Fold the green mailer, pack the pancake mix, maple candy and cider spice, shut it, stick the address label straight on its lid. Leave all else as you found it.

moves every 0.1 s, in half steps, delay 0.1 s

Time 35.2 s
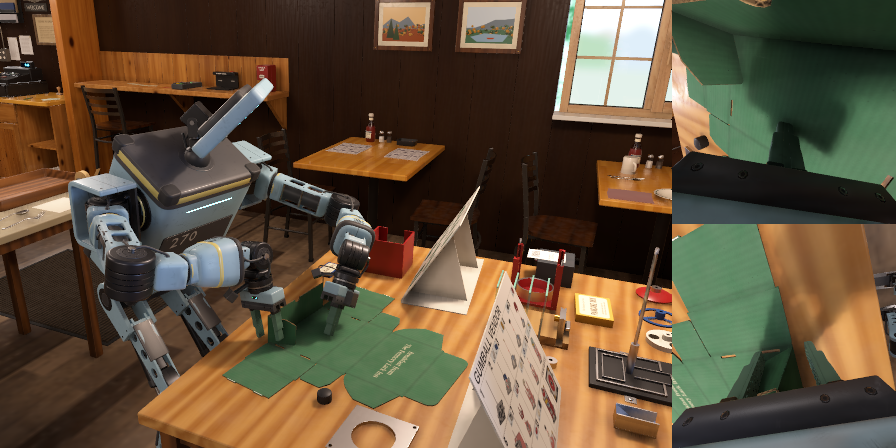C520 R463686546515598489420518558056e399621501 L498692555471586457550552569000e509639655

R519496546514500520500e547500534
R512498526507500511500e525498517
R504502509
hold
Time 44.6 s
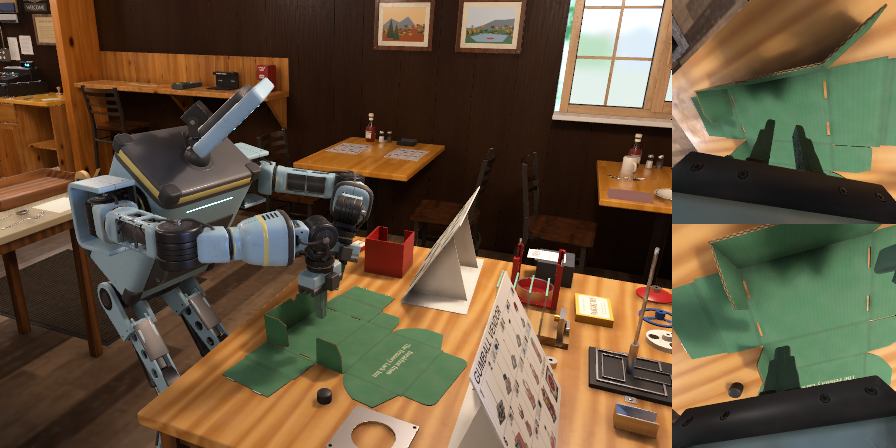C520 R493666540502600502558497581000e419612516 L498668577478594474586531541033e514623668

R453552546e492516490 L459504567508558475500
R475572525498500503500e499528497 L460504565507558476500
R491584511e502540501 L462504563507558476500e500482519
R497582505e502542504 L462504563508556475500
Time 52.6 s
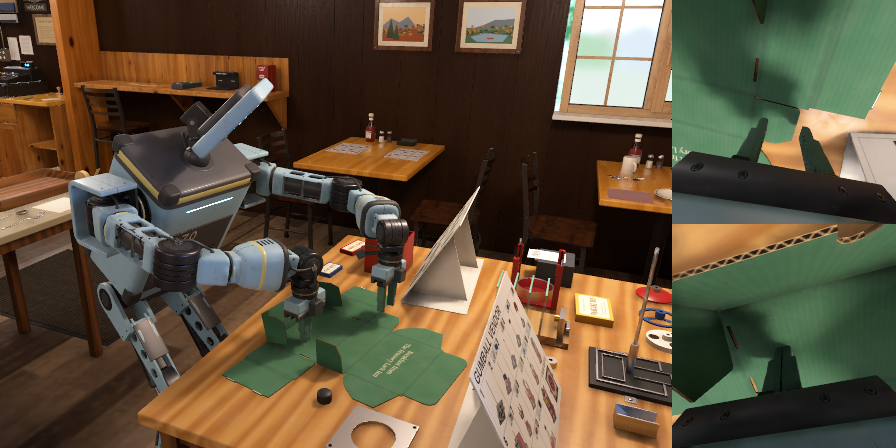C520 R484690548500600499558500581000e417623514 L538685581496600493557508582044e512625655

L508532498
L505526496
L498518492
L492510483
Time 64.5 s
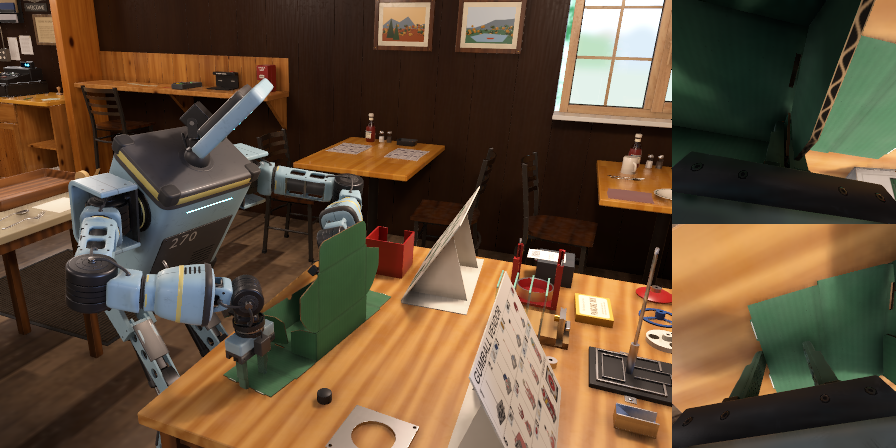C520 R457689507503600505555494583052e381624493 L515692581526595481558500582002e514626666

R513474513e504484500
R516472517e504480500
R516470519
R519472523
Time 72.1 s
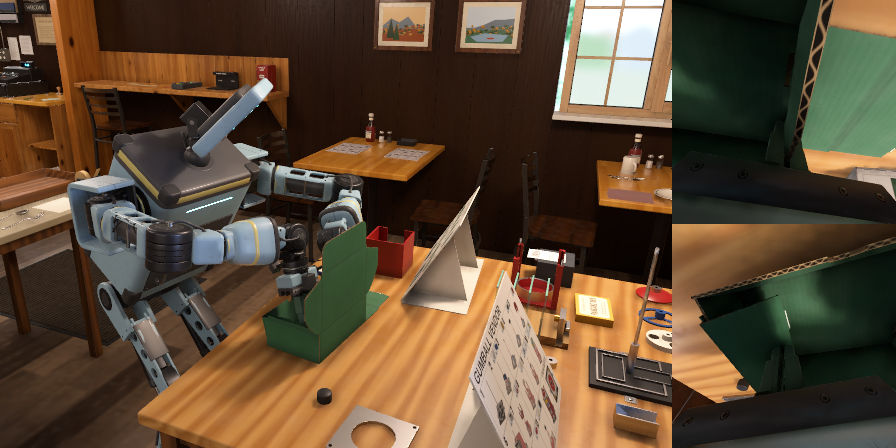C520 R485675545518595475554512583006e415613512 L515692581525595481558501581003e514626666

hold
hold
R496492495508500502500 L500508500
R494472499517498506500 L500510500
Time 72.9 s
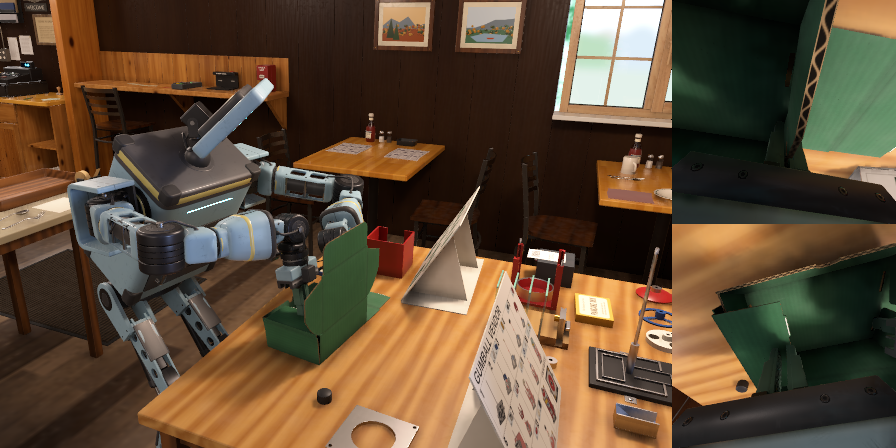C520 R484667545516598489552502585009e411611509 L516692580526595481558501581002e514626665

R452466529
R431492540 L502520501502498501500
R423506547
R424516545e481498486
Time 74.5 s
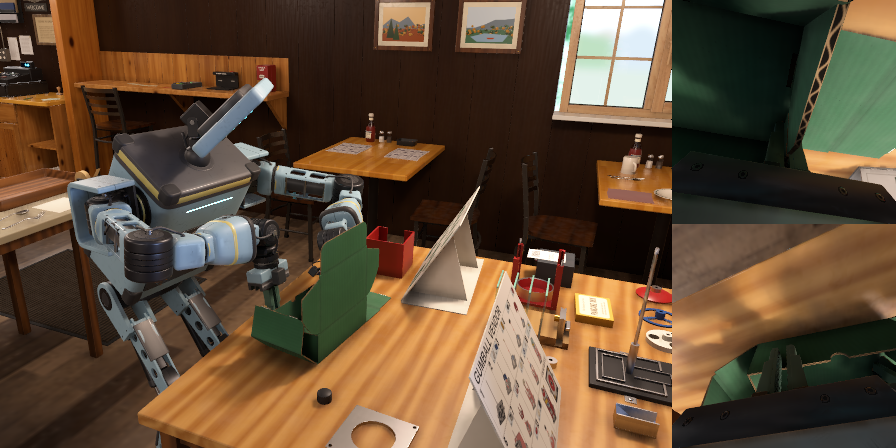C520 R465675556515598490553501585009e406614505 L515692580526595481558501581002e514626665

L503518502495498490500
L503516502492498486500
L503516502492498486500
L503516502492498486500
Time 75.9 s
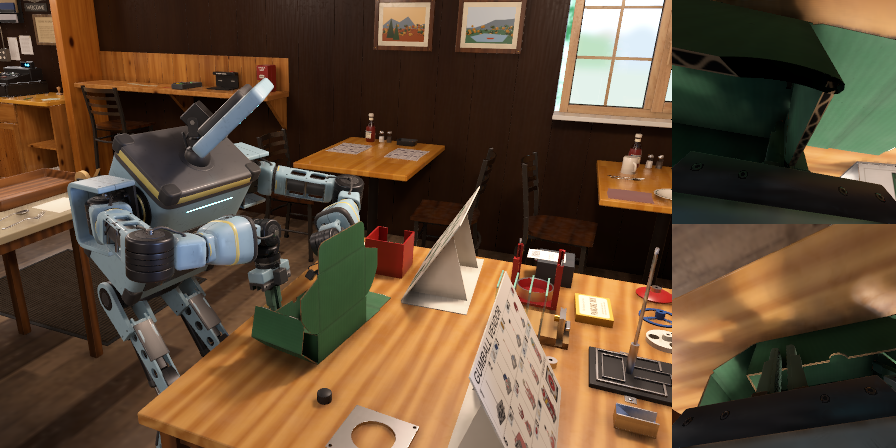C520 R466675556515598490553501585009e407614505 L515691580534591475558500581002e514627667

R489496514
R475486525
R473466517502500501500
R478446498504502505500
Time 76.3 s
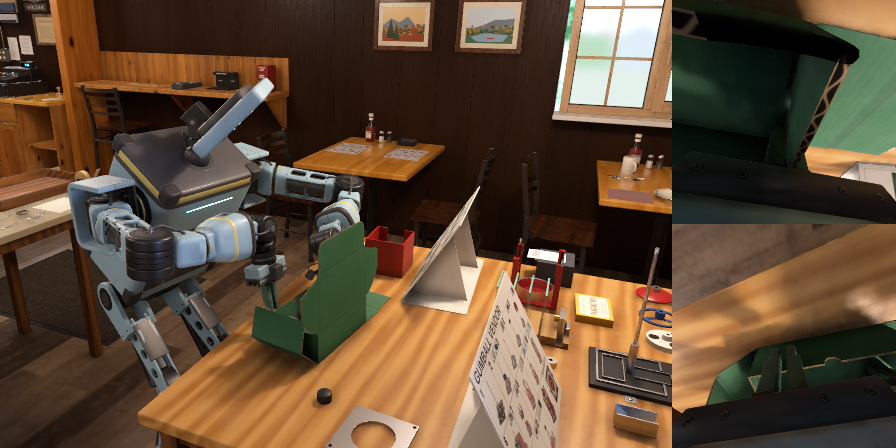C520 R462673560515598490552501585009e407613505 L515691580534591475558500581002e514627667

R481430481505502508500
R484422469505500508535e468456483
R493430449504500509500
R505444430504500509500
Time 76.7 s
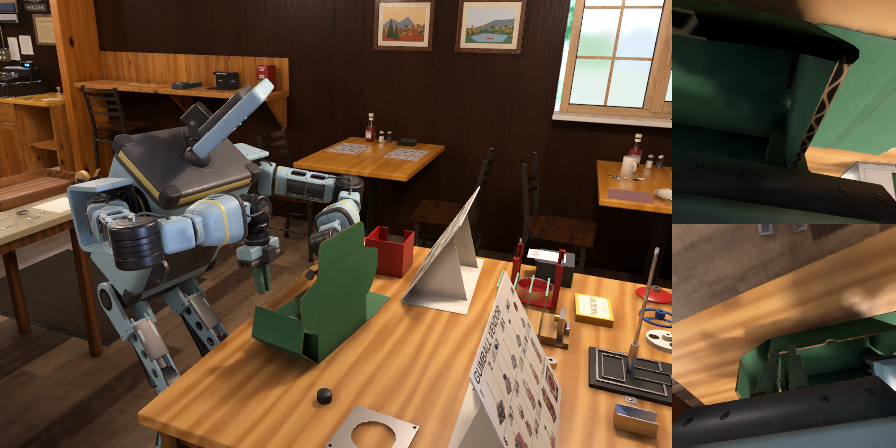C520 R458657555510599493553500585019e402606503 L515691580534591475558500581002e514627667

R517466419506500509500 L501518503
R525482412505500508500
R531496414503500507500
R538502422503500507500e502500501
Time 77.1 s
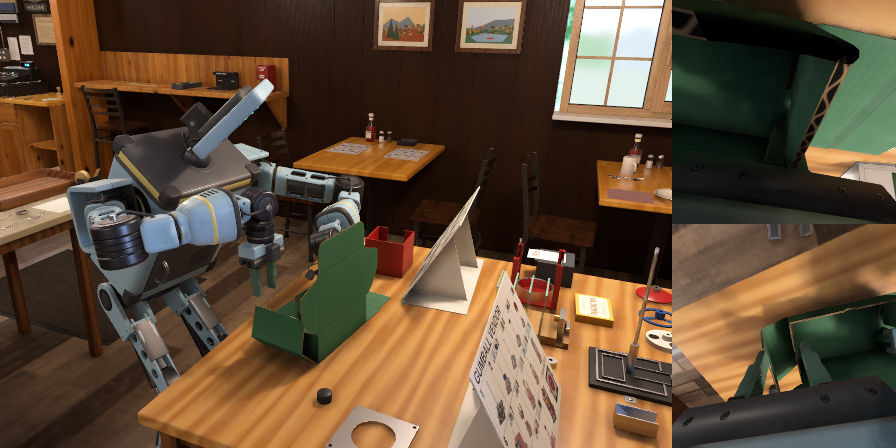C520 R461650537504600497553500585044e395604499 L515691580534591475558500581002e514627667

R544506431503500507500
R545508441501500505500
R529510464
R513506487
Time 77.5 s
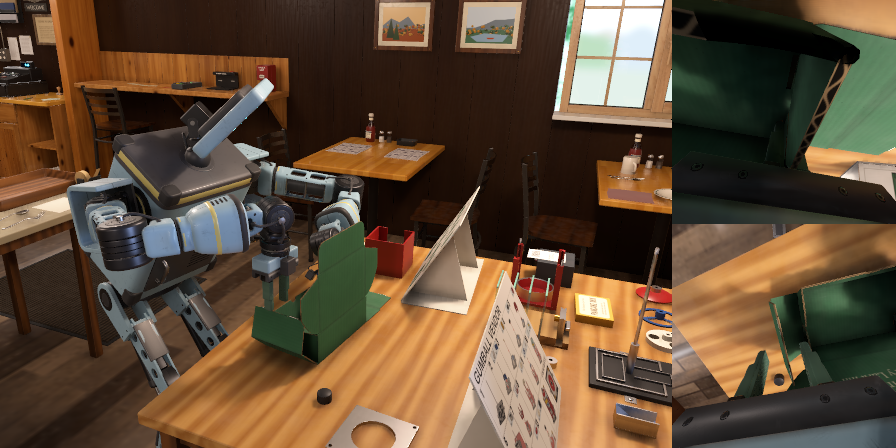C520 R470652523499600500553501585044e397605500 L515691580535591475558500581002e514627667

hold
R502500501
hold
hold
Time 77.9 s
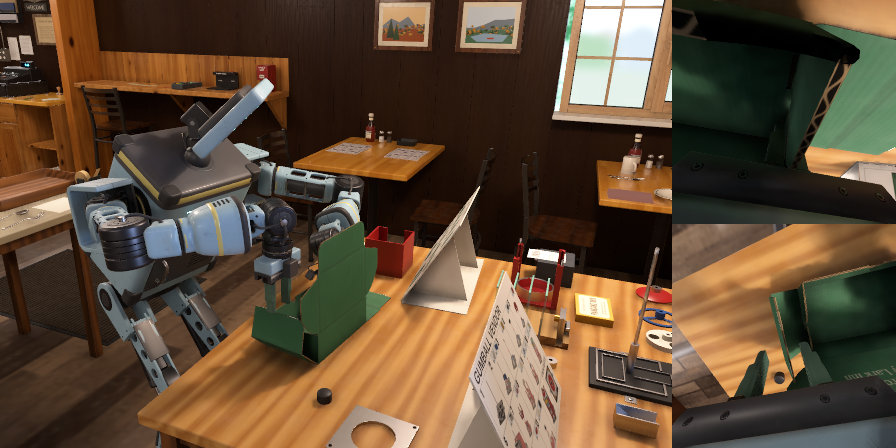C520 R470652523500600499553501585044e398605501 L515691580535591475558500581002e514627667

hold
R503500499
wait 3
R498534496491500506476
R494566494482500510500
R492578493478500513500
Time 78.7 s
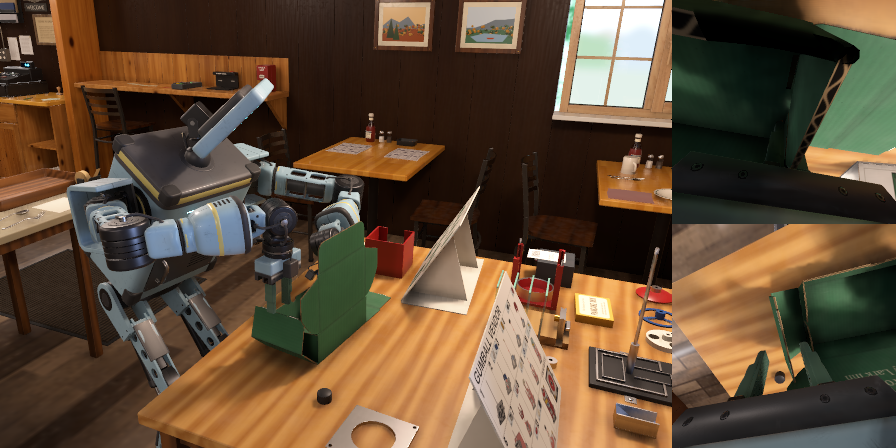C520 R470654522498600497553504585039e399606501 L515691580535591475558500581002e514627667

R494570491480500514500
R496544495488500509500e514508508
R499516497
hold
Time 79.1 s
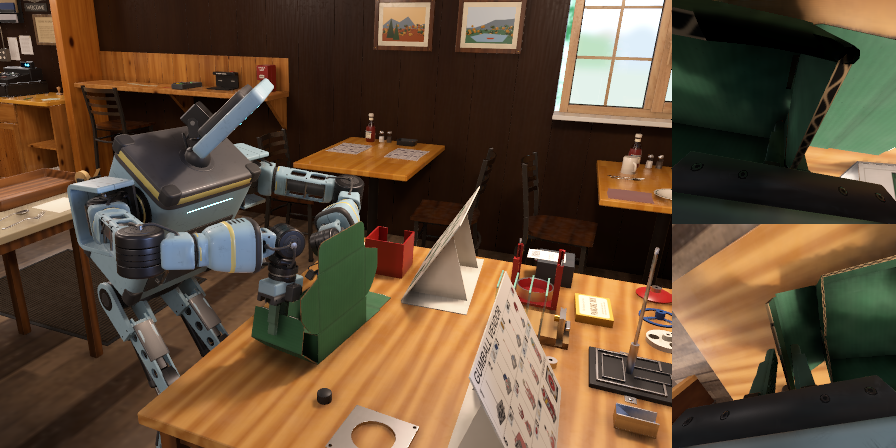C520 R469668521489598483552520583020e403610503 L515691580535590475558500581002e514627667

R502502501500500500480
hold
hold
R501500498
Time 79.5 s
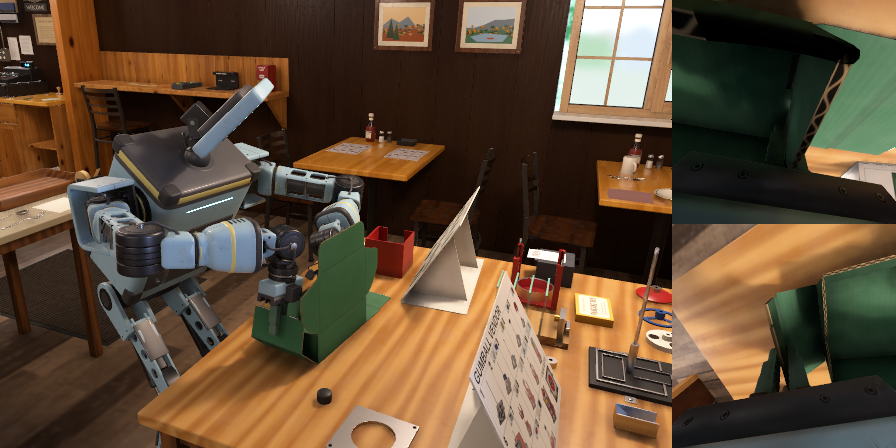C520 R469668521490598483552520583005e403610503 L515691580535590475558500581002e514627667

R502498501
R511488513496500502500
R520478529492500505500
R525478536490500505500
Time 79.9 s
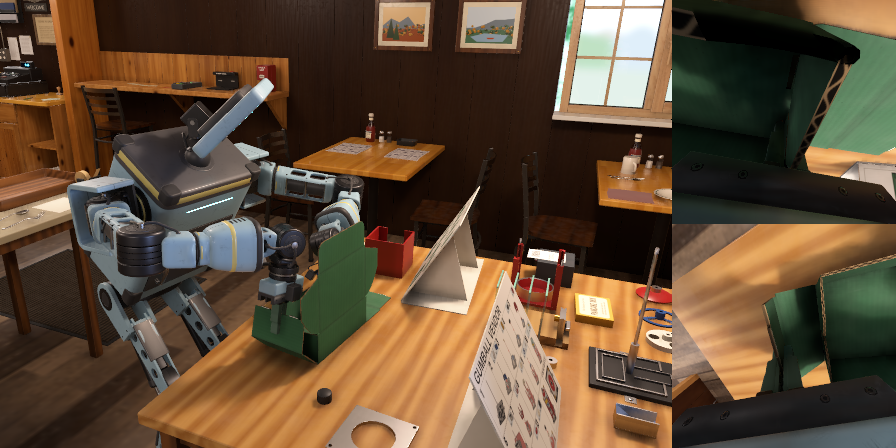C520 R469667522489598482552521583002e404609504 L515691580535590475558500581002e514627667

R525482539489500507500
R525488539489500507500
R525492539490500505540
R523496535505500496540
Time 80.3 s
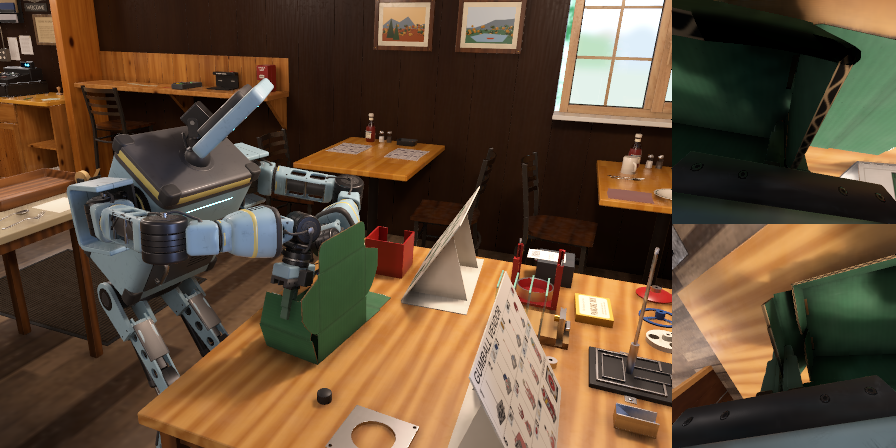C520 R474663529484595475551530581002e415607512 L515691580535590475558500581002e514627667

R521500531523498486536e494506491
R518502525532500482500e479508478
R518502525530500481514
R520502529529500483500
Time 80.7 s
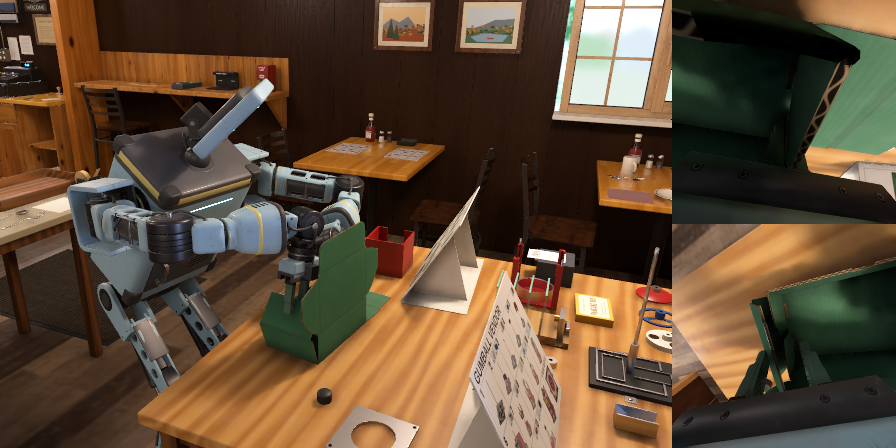C520 R478662537489598482552522583043e415607513 L515691580535590475558500581002e514627667

R519508530525500485500
R519516530
R518526528500500500500
R518536525493500503500
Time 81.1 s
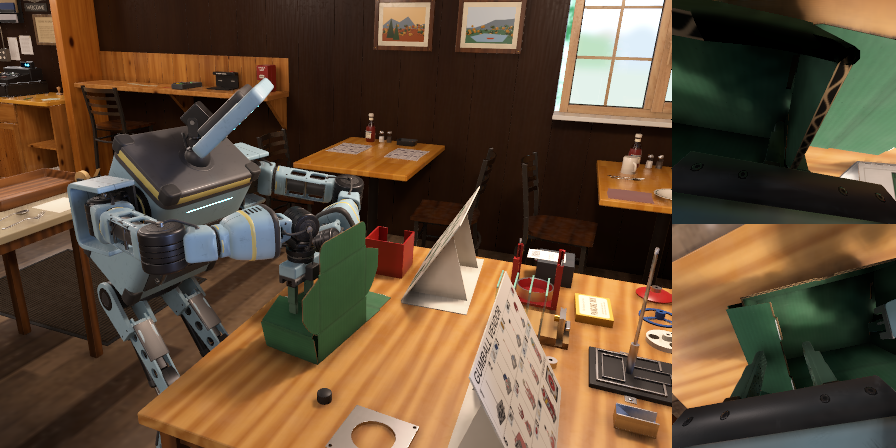C520 R483664543501600501553499585051e413611510 L515691580535590475558500581002e514627667

R514542520492500505480
R509546512491500506500
R504546505489500507500
R502530501
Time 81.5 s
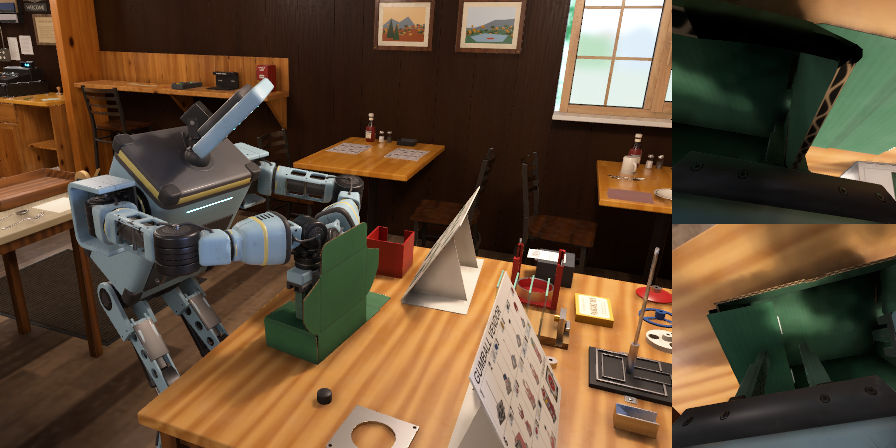C520 R485672548497600495553506584035e419615516 L515691580535590475558500581003e514627667

hold
hold
hold
hold
hold
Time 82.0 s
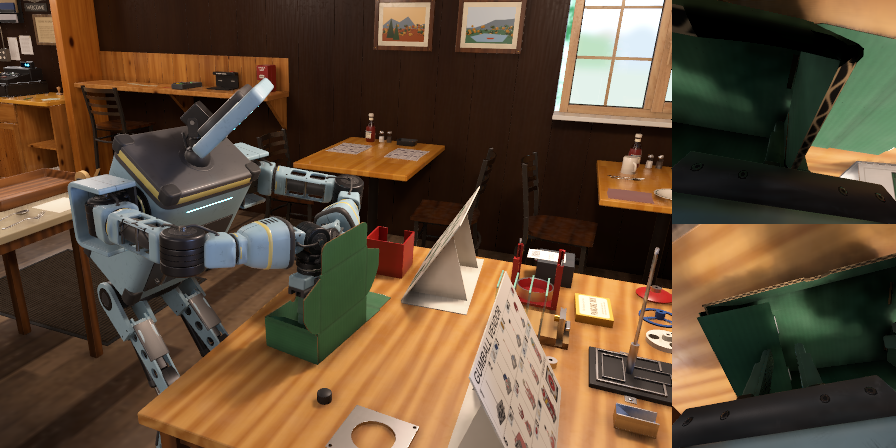C520 R486675548495600492553510584031e420616517 L515691580535590475558500582002e514627667

R500512488492498493483
R499522478485498486477e486496484
R501526472484498481500e480496479
R500522469484496481500e479500478
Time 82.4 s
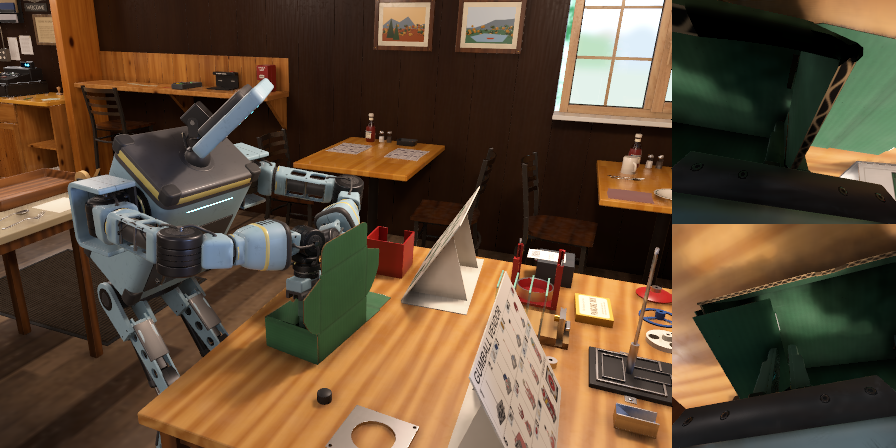C520 R485678545502599484553512584007e419616516 L515691580535590475558500581002e514627667

R499518467482496480500e477498479
R499516464483496478500
R499516464484496476500
R496516465484496476500
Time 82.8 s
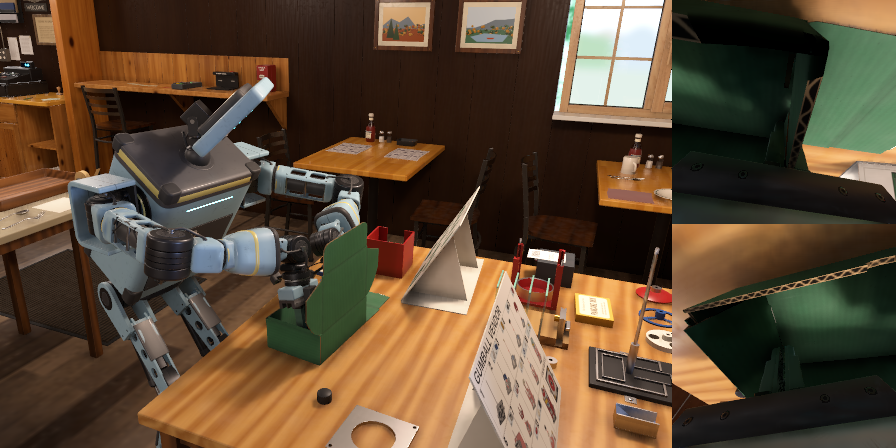C520 R485681540516595474552514584005e414616511 L515691580535590475558500581002e514626667

R494516468488498481500
R491518469494500487500
R492516474
hold
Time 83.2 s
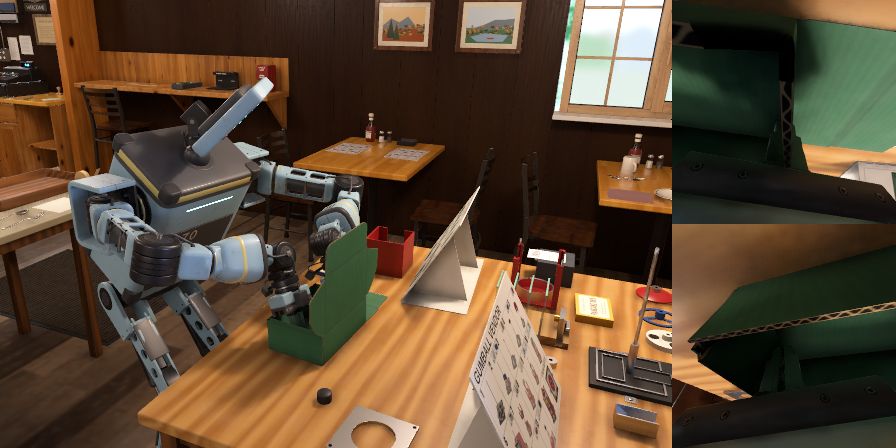C520 R484683535531589467552513584004e409617507 L515691580535590475558500581002e514627667

hold
hold
hold
hold
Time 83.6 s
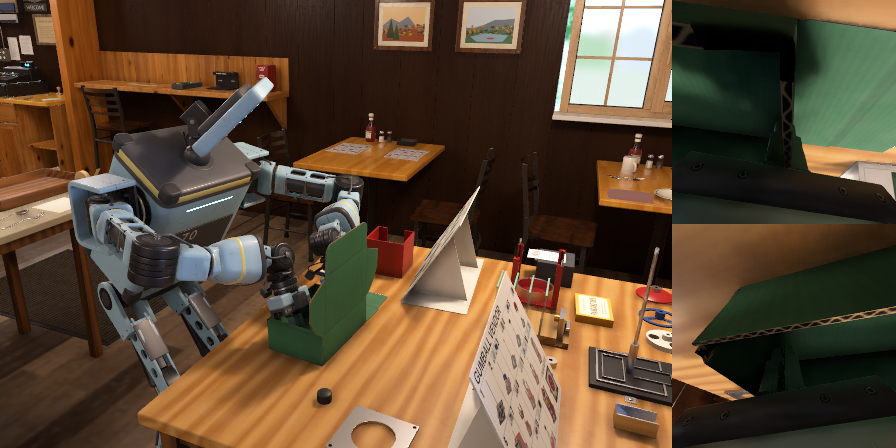C520 R484683535532589467552512584004e408617506 L515691580535590475558500581002e514626667

hold
hold
hold
R499516490
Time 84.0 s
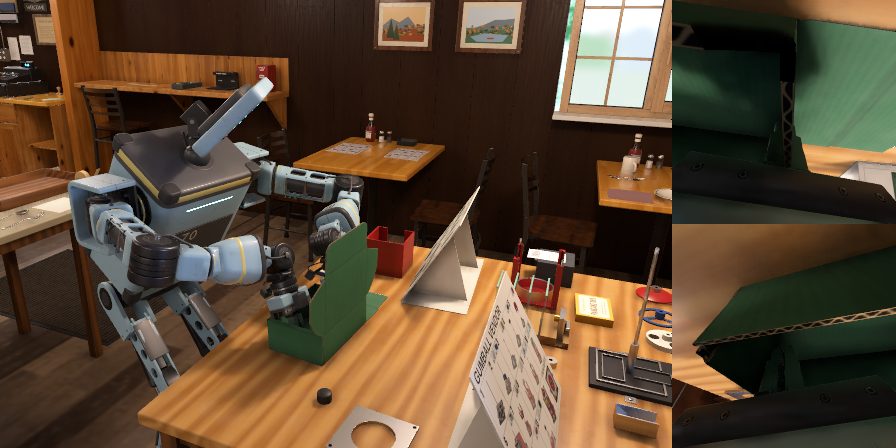C520 R484684534531589467552513584005e408617506 L515691580535590475558500581002e514626667

R499524490
R499526490
R498524492
R498522492
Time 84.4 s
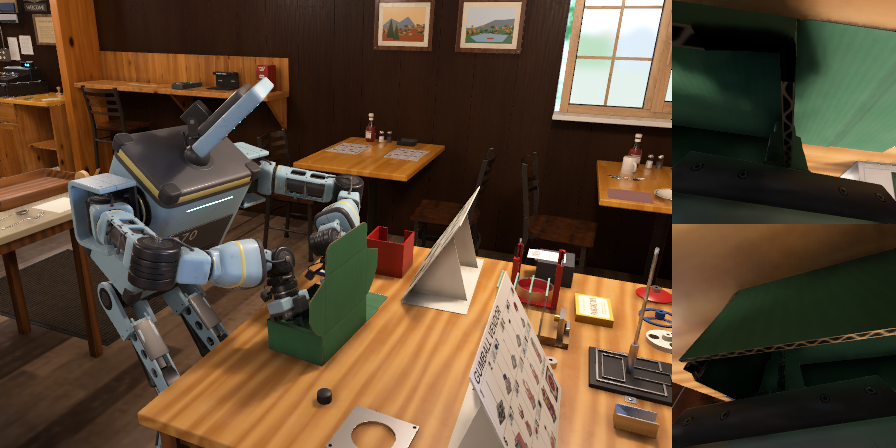C520 R484686534531589467553513584005e408619506 L515691580535590475558500581002e514626667

R498524492
R498528492500500500500e502508501
R498532492
hold
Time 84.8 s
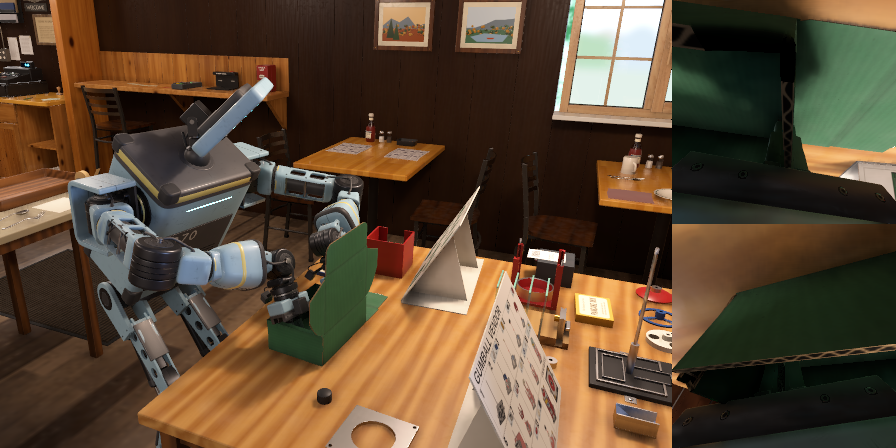C520 R484687534531589467552513584005e408619507 L515691580535590475558500581002e514627667

hold
R500528493
hold
R501526494
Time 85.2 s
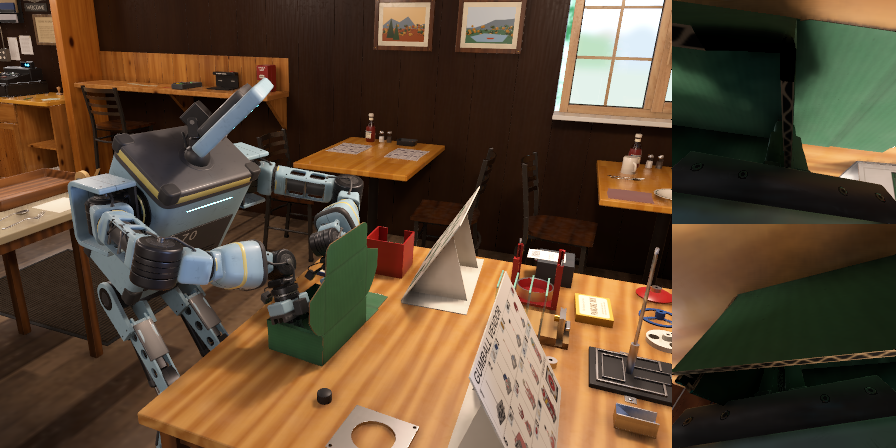C520 R483688534529589466552514584005e409619507 L515691580535590475558500581002e514627667

hold
hold
hold
hold
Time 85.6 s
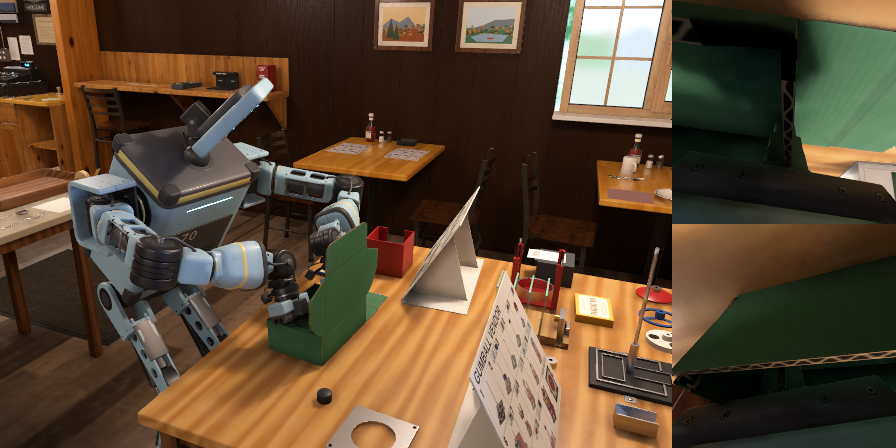C520 R483688534529590467552514584005e409619507 L515691580535590475558500581002e514627667

R501528494
R501530494
R501534494
hold
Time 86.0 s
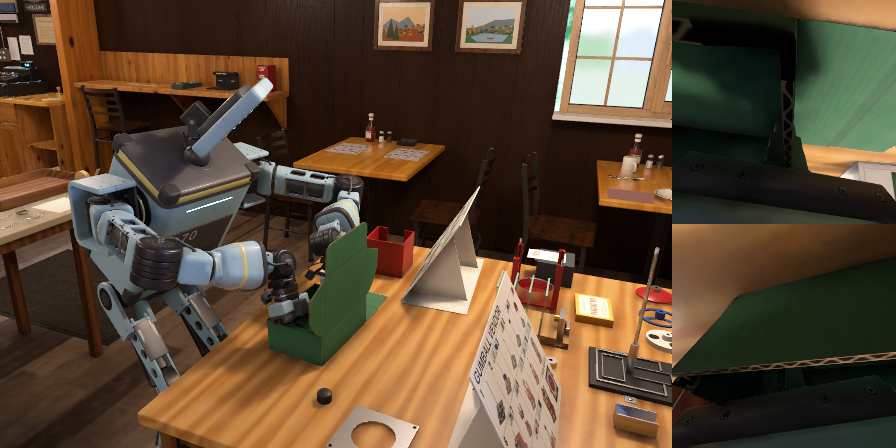C520 R483688534529590467552514584005e409619507 L515691580535590475558500581002e514627667

R501534494
hold
R501536494
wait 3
R501536491499500495500
R501536491495500497500
R500536488493502496500
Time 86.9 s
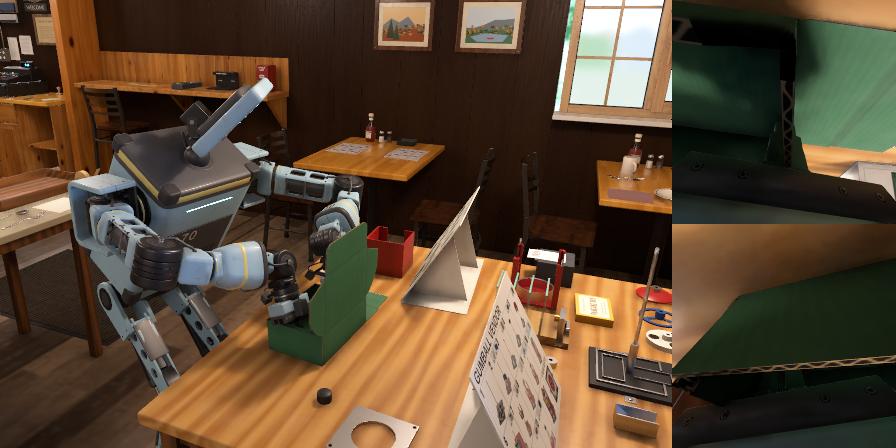C520 R483688534528590466552516584005e409619507 L515691580535590475558500581002e514627667

R500536488493502496500
hold
R500534488
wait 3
R501522494
R502510497499504495500
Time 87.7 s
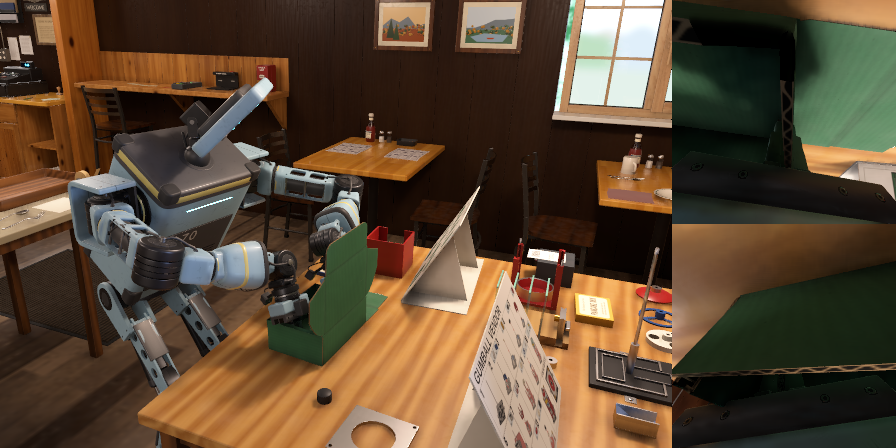C520 R483689534528589465551517584005e410619508 L515691580535590475558500581002e514627667

R504498500500506493500
R502482504500506493500
R497452510
R489422514499502495500e489456491
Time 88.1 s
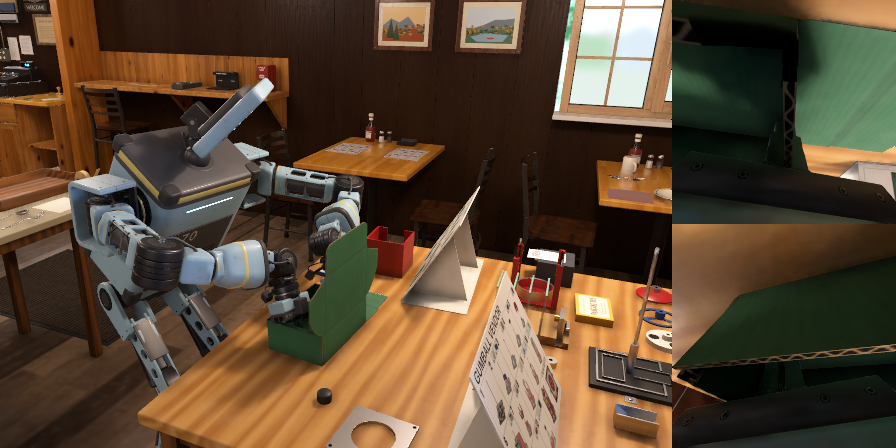C520 R483687534528590466552516584005e409619507 L515691580535590475558500582002e514627667

R484414514e490448494
R484426511
R494466506
R502512497
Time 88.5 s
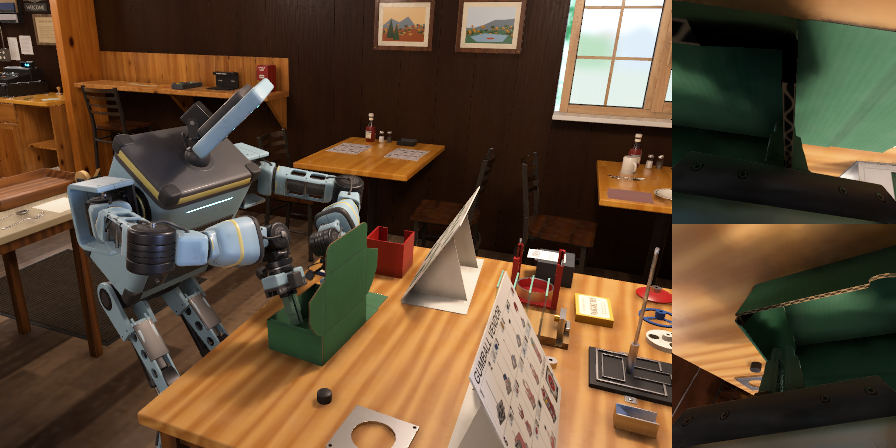C520 R480670538530589465554515583005e407609506 L515691580535590475558500581002e514627667

R508532491
R508534491500498500500
R507534492
R507536492
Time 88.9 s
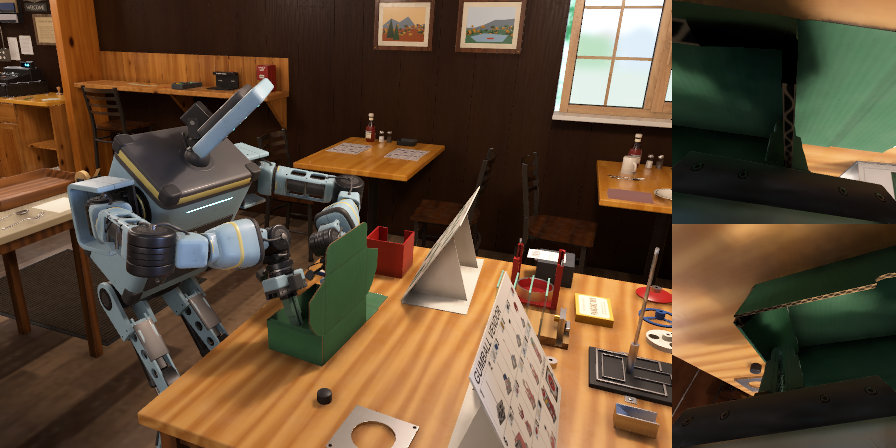C520 R480673537530589465554515583005e407612506 L515691580535590475558500581002e514627667

R508538491
R506534490
R505534491e502512501
R507534492e503510502
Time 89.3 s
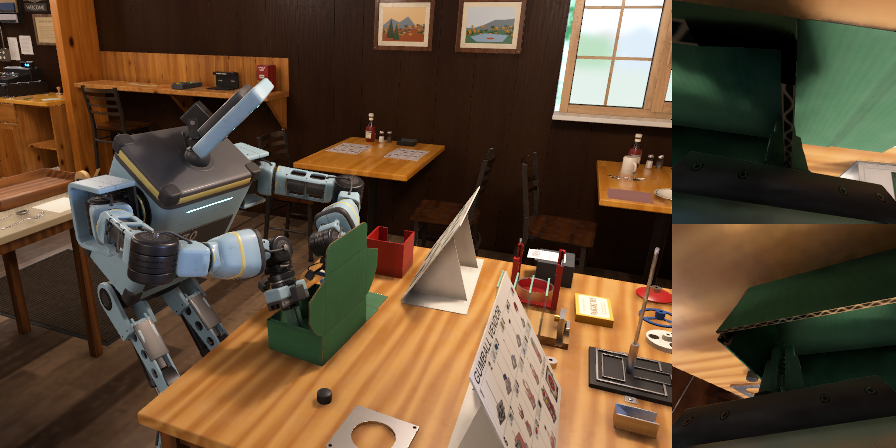C520 R482680535530589465553515583005e408616506 L515691580535590475558500581002e514627667

R508534491
R507530492
R505512499
R506494506
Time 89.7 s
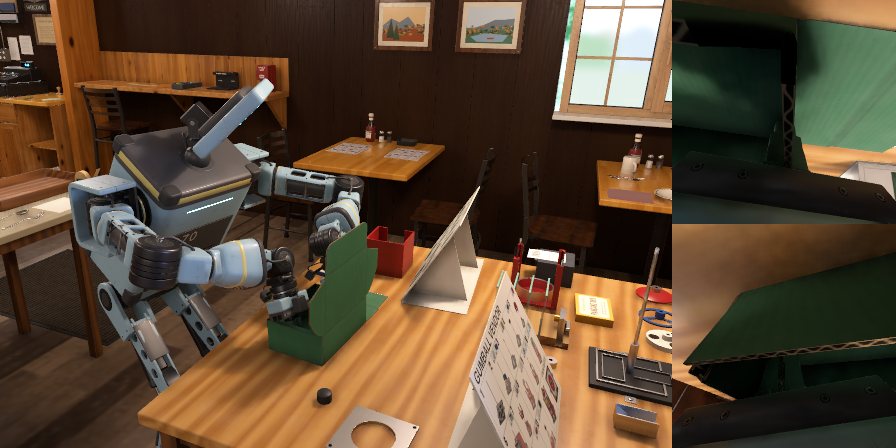C520 R483687534531589465553515583005e409619507 L515691580535590475558500581002e514627667

R507484511
R506480513
R504488509
hold
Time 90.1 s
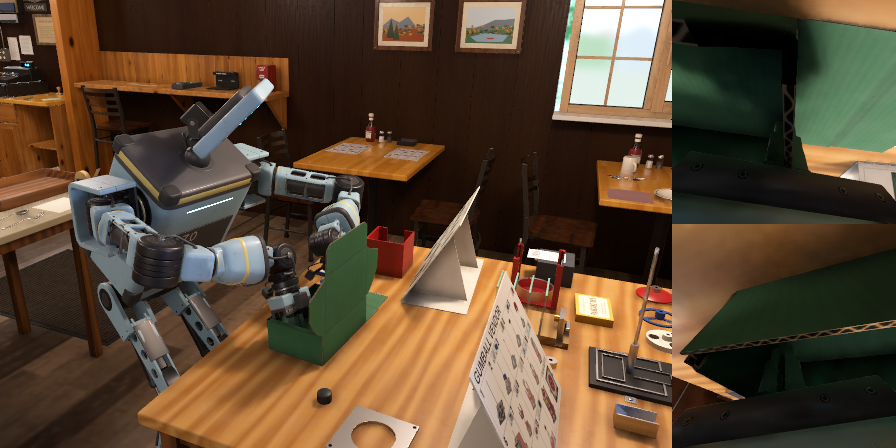C520 R484684536530589465553515583005e410618508 L515691580535590475558500581002e514627667

hold
hold
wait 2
R499502497
hold
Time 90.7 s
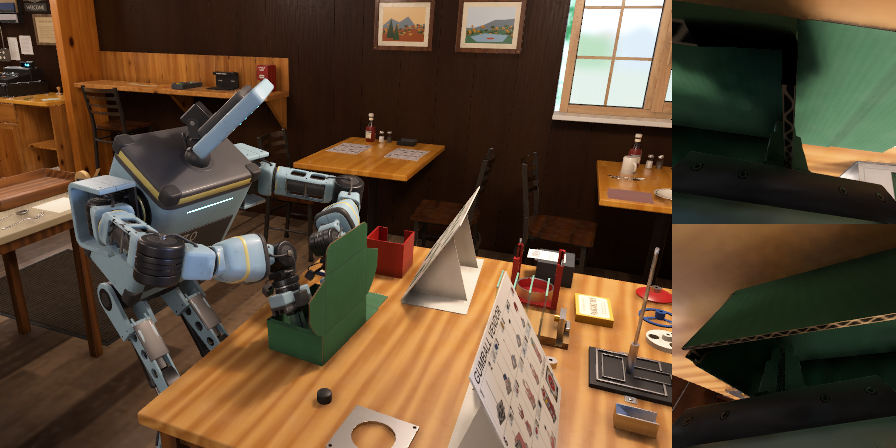C520 R484683536531589465553515583005e410617508 L515691580535590475558500581002e514627667

R501502498
hold
hold
R498500492496494500500
R495500485491490499500
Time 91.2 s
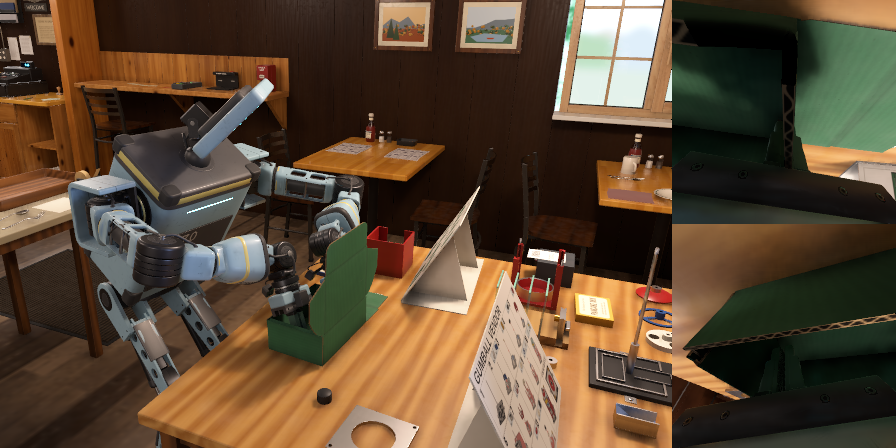C520 R484684536531588465553515584005e410618508 L515691580535590475558500581002e514627667

R494500480489490498500
R494502480490492497500
R497512486494496499500
R496522491
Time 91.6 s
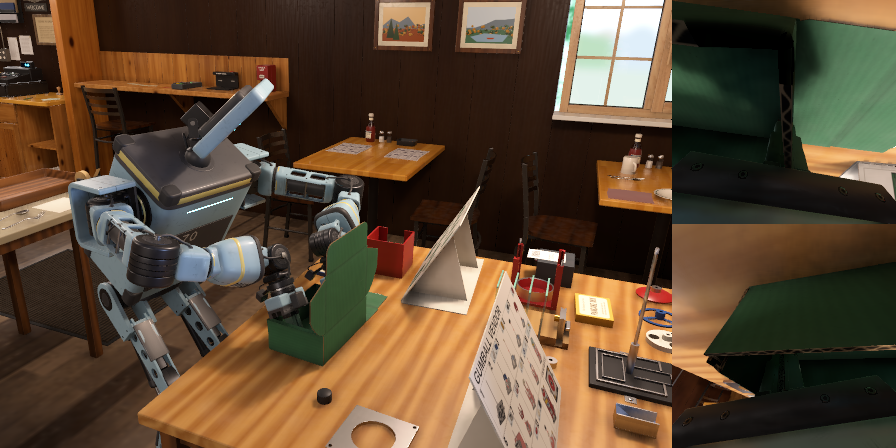C520 R483684533535585462547519586004e408617506 L515691580535590475558500581002e514627667

R496528491e500504500
R496532491e500506500
R496530491499502502500
R496532491
